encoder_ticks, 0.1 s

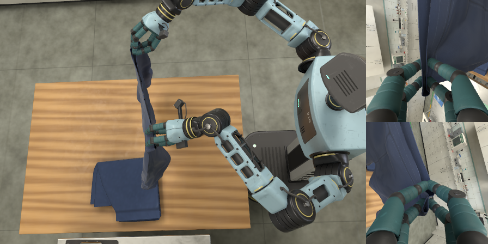R joints 110 39 -74 63 99 -64 23, 684 -187 1418, 69 49 -53, 67 -16 73, 0, tips 19 -3 130, 19 6 133, -19 5 132, -19 -7 133. L joints 136 28 -108 86 80 -67 68, 635 113 1408, 84 2 -54, -54 -9 -84, 0, tips 19 7 132, 19 -8 133, -19 -10 133, -19 5 132. Torso joints 802. Base. Camera 499 382 2420, 4 -30 -95, -100 2 -5
3294,2489,1207,2768,3176,1317,2315,0,19,-3,130,19,6,133,-19,5,132,-19,-7,133,3592,2363,820,3026,2956,1282,2816,0,19,7,132,19,-8,133,-19,-10,133,-19,5,132,802,0,0,2048

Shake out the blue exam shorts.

3251,2455,1182,2737,3111,1443,2308,0,19,24,111,19,-38,95,-19,-38,95,-19,38,94,3548,2337,774,3008,2838,1355,2887,0,19,-24,110,19,37,95,-19,34,97,-19,-38,95,802,0,0,2048
